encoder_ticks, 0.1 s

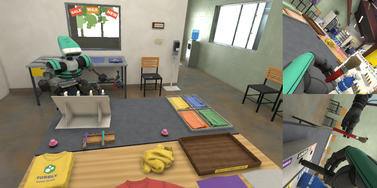R joints 74 46 -66 106 29 -37 -30, 671 -92 133, 91 -17 -38, 18 98 -2, 10, tips 15 36 123, 24 61 125, 6 62 125, -10 43 56, -22 42 51. L joints 51 22 -15 73 93 -45 27, 707 111 158, 10 -99 -8, -99 -10 -1, 11, tips 16 -35 124, 23 -61 125, 6 -61 125, -10 -43 56, -22 -42 51. Torso joints 184. Base. Camera 1903 -1057 806, -53 74 -41, 80 60 4
2895,2574,1292,3256,2374,1628,1703,10,15,36,123,24,61,125,6,62,125,-10,43,56,-22,42,51,2628,2295,1879,2880,3104,1540,2353,11,16,-35,124,23,-61,125,6,-61,125,-10,-43,56,-22,-42,51,184,0,0,2048

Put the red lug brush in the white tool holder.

2892,2573,1292,3254,2371,1631,1704,0,15,47,120,23,57,124,6,55,123,-11,42,56,-21,41,52,2628,2295,1879,2880,3105,1540,2353,0,16,-46,120,23,-55,124,6,-56,123,-10,-43,55,-22,-42,51,184,0,0,2048
